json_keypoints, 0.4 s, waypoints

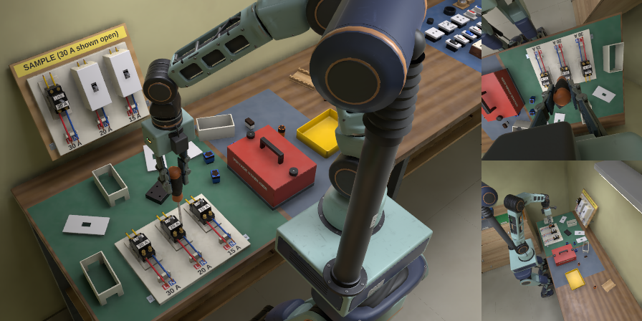R 330 274 1028, 0 -1 -100, 1 100 -1, 32. Base. Camera -399 664 1920, 55 -44 -71, -62 -79 1
{"arm": {"points": [329.9, 275.0, 1148.2, 329.4, 248.4, 1028.3, 329.8, 300.2, 1028.0]}, "base": [0.0, 0.0, 0.000]}

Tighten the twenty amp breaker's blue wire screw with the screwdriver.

{"arm": {"points": [330.6, 279.7, 1149.1, 333.5, 269.8, 1029.1, 327.7, 289.0, 1029.0]}}
